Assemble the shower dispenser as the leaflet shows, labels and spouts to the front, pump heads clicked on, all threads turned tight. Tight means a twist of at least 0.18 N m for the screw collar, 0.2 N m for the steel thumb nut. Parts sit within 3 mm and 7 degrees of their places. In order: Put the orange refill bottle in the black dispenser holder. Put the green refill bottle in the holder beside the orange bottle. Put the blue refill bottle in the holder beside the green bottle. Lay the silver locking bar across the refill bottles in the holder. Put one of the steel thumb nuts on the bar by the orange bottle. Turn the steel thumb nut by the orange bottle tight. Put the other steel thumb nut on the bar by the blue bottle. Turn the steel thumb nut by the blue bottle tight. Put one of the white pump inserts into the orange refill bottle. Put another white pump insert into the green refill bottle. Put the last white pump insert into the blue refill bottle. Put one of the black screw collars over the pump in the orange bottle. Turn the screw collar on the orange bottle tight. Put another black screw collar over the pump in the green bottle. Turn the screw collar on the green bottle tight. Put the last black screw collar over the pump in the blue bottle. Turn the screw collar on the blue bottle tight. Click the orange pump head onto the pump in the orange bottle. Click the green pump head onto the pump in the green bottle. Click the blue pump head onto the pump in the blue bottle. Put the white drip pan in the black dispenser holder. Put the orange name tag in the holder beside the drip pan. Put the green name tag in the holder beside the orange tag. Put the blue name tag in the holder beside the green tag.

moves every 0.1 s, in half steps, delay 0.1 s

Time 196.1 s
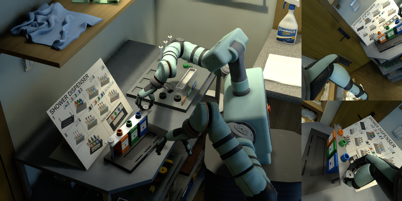C538 R487800626501600500400501503019t513524604i520555605m506556605e524765698 L513752507500600500599500485080t513510603i518411604m503410605e576756464

R501496502500550503500t500499500m500501500
R503496503498522501500t500499500i500502500m500502500
R504496505500508500500t500498500i500503500m500502500
Ri500502500
hold
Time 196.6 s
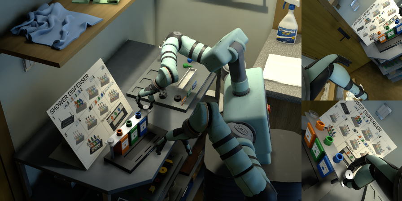C538 R487800626499600500404499527025t512521604i520558605m506559605e522757694 L513752508500600500599500485080t513510603i518411604m503410605e576756464

Rt500499500
Rt500498500i500501500m500501500
hold
R503498500499476498500i500502500e504540515
R502500499499434498500
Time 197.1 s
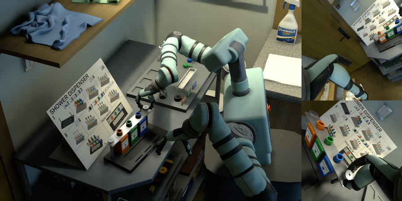C538 R487800625500600500402500519028t512519604i520559605m506560605e522761695 L513753507500600500599500485080t513510603i518411604m503410605e576756464

R501500502500404500500i500501501
R503500503500396500500
R503498503498396501500
R501498502498394501500e520572512
R501498502498394501500t500504501i500495500m499496501
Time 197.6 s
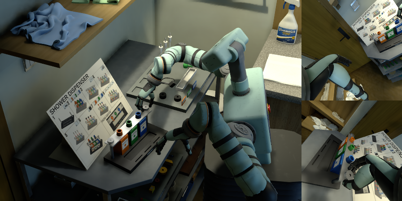C538 R487800626500600501428501431029t512519604i520560606m506560605e530783705 L513752508500600500599500485080t513510603i518411604m503410605e576756464

R501498502497396500500e491542479
R501496502498416501500t501500500i500499500m500499500
R502496499498450501500t501507498i500496499m500496498
R502496499500502500500t500502500i500499500m500499500
R503498500502560499500m500499500
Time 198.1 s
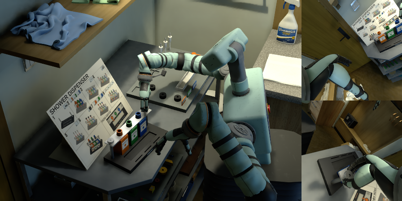C538 R487800626500600500475500403021t513521604i520555605m505556605e529788701 L513753507500600500599500485080t513510603i518411604m503410605e576756464

R504498502502594499500t500501500e516476523
R503496500500604500500t501505499i500497499m500498499
R502496499500604503500t502508498i499496499m500496499
R502496499500604503500t501505499i500498499m500498499e477438485
R503496500498606501500t500502500m500499500
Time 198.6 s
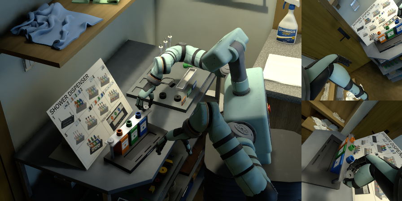C538 R487800626500600501411501454019t513523604i520554605m505556605e530779705 L513752507500600500599500485080t513510603i518411604m503410605e576756464

R501496502500606500500t500499500i500501500m500501500
R501496502501586502500t500498500i500502500
R501494502501550502500t500497500i500503501m500501500
R504496502500498500500t500497500i500503500m500502500
R504498502499440498500t500497500i500503500m500503500e519572539
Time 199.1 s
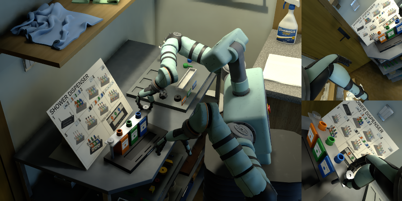C538 R487800625500600500402500519025t512520605i520557605m506558606e523760695 L513753507500600500599500485080t513510603i518411604m503410605e576756464

R503498503500406500500i500503500
R501498504500396500500
R503498503500394500500e533584530
R503498500498394501500t501500500i500501500
R500498500498396501500t501503500i500498500m500498500
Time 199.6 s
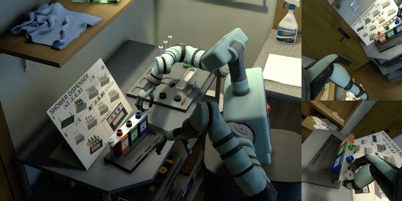C538 R487800626501600501428501431030t512518604i520560605m506561606e530783705 L513752507500600500599500485080t513510603i518411604m503410605e576756464

R501496502498396501500t501510498i499495499m500495498e491542479
R501496502497414500500t500502500i500498500m500497500
R501498502497450500500t500505499i500498499m500497499
R502498499500502500500t501516496i499494499m499494498
R503498500503560500500t502521493i499491497m499491496
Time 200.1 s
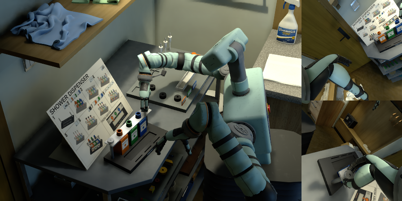C538 R487800626500600499479499402022t513522604i520556605m506556605e528789701 L513753508500600500599500485080t513510603i518411604m503410605e576756464

R503496500503594500500t502517495i499494499m500495498e516474526
R503496497500604500500
R503496497498606501500i499494498
R502496499500606503500t503514496e479436484
R502496499500606503500t502507498i500497499m500497499
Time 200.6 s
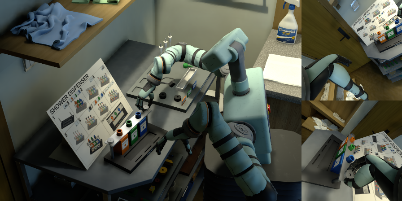C538 R487801626501600500407501463018t512524604i520555604m505555604e528775704 L513752508500600500599500485080t513510603i518411604m503410605e576756464

R503496497498606501500t500499500i500500501m500499500
R502496499501586502500i500501500m500501500
R500494500501552502500t501498500i500501500m500501500
R501494502501524502500t501498500i500502500m500502500
R503496503
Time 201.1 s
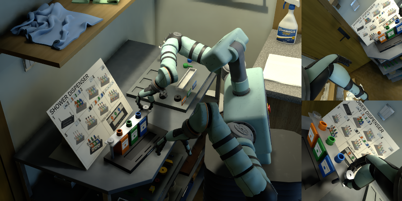C538 R487800625500600500404500526024t511521604i520557605m505557604e522758694 L513753507500600500599500485080t513510603i518411604m503410605e576756464

hold
Rt501498500i500501500
Ri500502500m500501500
Rm500502501
hold
R503496500500476500500t500499501
R501496502499434498500i500501500e522580549
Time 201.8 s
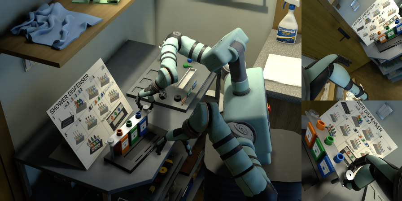C538 R487800625500600500403500524028t512519604i520560605m506560605e522760695 L513753507500600500599500485080t513510603i518411604m503410605e576756464

R502498506499406498500
R502498506498396501500
R503496503498394501500
R501498502498394501500e520572512
R501498502498394501500t501505500i500496500m500496500
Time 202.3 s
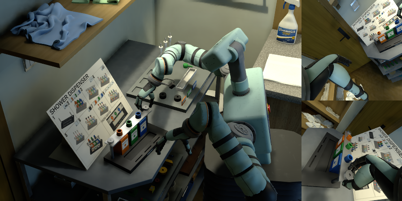C538 R487800626501600501415501447030t512518605i520560605m505560605e530778705 L513752508500600500599500485080t513510603i518411604m503410605e576756464

R501498502498396501500
R501498502498416501500i500496500e484526474
R503498500500450500500t500506499m500498500
R503498500500502500500t500511497i499497499m500496498
R502498499500560500500t500509497i500498499
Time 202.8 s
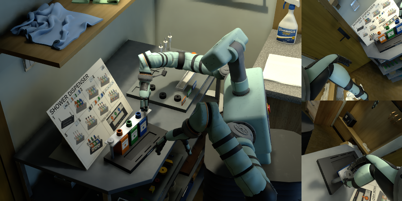C538 R487800626500600500480500402022t513522605i520556605m505556605e528788701 L513752507500600500599500485080t513510603i518411604m503410605e576756464

R503498500500594500500t500509498i500498500m500496499e515472524
R503496500500604500500i500498500
R502496499500604500500t501510498i499497500e492448499
R500496500500604500500t502508498
R500496500498606501500t501504499i500499499m500498499
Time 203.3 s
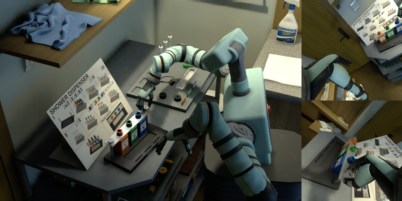C538 R487800626501600500411501455019t512523604i520555605m506556605e529775704 L513752507500600500599500485080t513510603i518411604m503410605e576756464

R502498499498606501500t500501500i501500500m500501500
R501496502501586502500t500499500i500502500
R501494502501552502500t500499500m500502500
R503496500500498500500t500498500i500503500m500502500
R504498502499440498500t500498500i500503500m500503500e519572539
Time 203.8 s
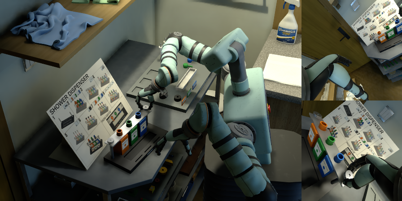C538 R486800625499600500403499523023t512521605i520557605m506558605e523759695 L513753507500600500599500485080t513510603i518411604m503410605e576756464

R504498505499406498500
R501498504500396500500t501498500
R501498502500394500500i500501500e531584529
R503498500498394501500
R501498502498394501500t500504500i500496500m500496500
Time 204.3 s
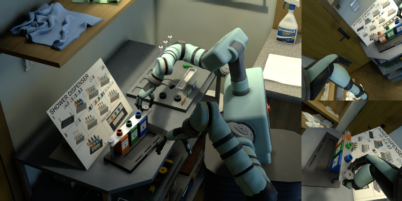C538 R487800626501600501421501439028t513519605i520560605m506560605e531782705 L513752508500600500599500485080t513510603i518411604m503410605e576756464

R501498502498394501500t501509498i500497500m499496499e489542480
R501496502497414500500t500503500i500499500m500498500
R500498500499450498500t500504499i500499500m500498500
R502496499500502500500t500510498i499495499m500495499
R503496500501560502500t501515496i499493499m499493498e514490517
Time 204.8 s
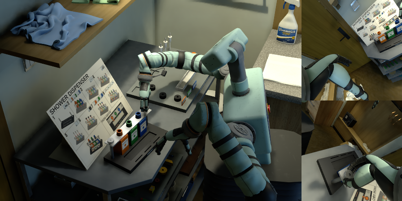C538 R486800626500600500480500402022t513522604i520558605m506557605e528787702 L512752508500600500599500485080t513510603i518411604m503410605e576756464

R504498502501594502500t501512497i499496499m500496498
R504498499500604500500t502512497i500495499m500496499
R503496497500606500500t503510498i500496499e491448502
R502496499498606501500t503508498m500497499
R502498499498606501500t502504499i499498499m500498499
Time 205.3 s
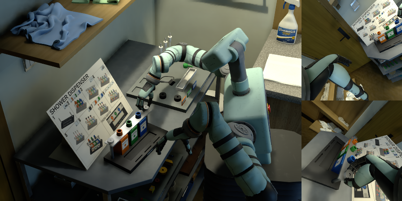C538 R487800626501600501411501455019t511524604i520556605m505555605e529774704 L513752508500600500599500485080t513510603i518411604m503410605e576756464

R502496499500606500500t500501500i499500500m500500499
R502496499501586502500t500499500i500501500m500501500
R500496500503552503500t500499500i500502500m500502500
R501496502501524502500t501498500i500503500m500502500
Rt501498500i500504500m500503500
